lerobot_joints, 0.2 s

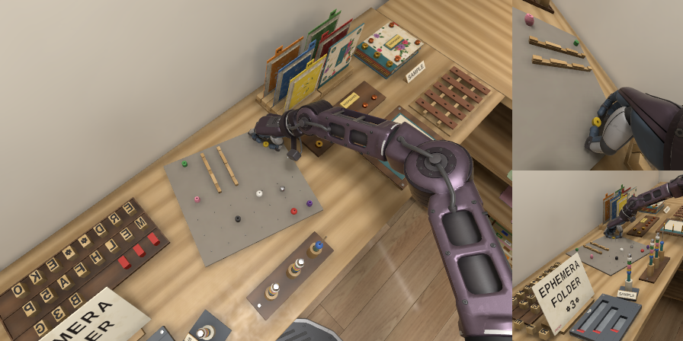R joints 87 26 -120 55 -51 27 147, 649 -127 3, 1 1 -100, 75 66 2, 11, tips 14 23 90, 14 56 91, 5 37 62, -8 34 56, -18 33 50. Torso joints 614. Camera 269 70 737, 39 -18 -90, -37 -93 3
{"j1.pos": 86.6, "j2.pos": 26.2, "j3.pos": -120.4, "j4.pos": 54.5, "j5.pos": -50.9, "j6.pos": 27.4, "j7.pos": 147.3, "grip.pos": 14, "thumb_x.pos": 14.2, "thumb_y.pos": 22.8, "thumb_z.pos": 90.2, "index_x.pos": 14.4, "index_y.pos": 56.2, "index_z.pos": 91.1, "middle_x.pos": 5.1, "middle_y.pos": 37.0, "middle_z.pos": 62.4, "ring_x.pos": -8.1, "ring_y.pos": 34.1, "ring_z.pos": 55.8, "little_x.pos": -17.9, "little_y.pos": 33.0, "little_z.pos": 49.9, "t1.pos": 613.6}

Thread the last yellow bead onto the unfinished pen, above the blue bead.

{"j1.pos": 86.4, "j2.pos": 26.2, "j3.pos": -120.3, "j4.pos": 54.4, "j5.pos": -50.9, "j6.pos": 27.4, "j7.pos": 147.2, "grip.pos": 9, "thumb_x.pos": 14.3, "thumb_y.pos": 25.3, "thumb_z.pos": 90.2, "index_x.pos": 14.4, "index_y.pos": 52.2, "index_z.pos": 91.1, "middle_x.pos": 5.0, "middle_y.pos": 37.0, "middle_z.pos": 62.8, "ring_x.pos": -8.2, "ring_y.pos": 34.1, "ring_z.pos": 56.0, "little_x.pos": -17.8, "little_y.pos": 33.0, "little_z.pos": 50.2, "t1.pos": 613.6}
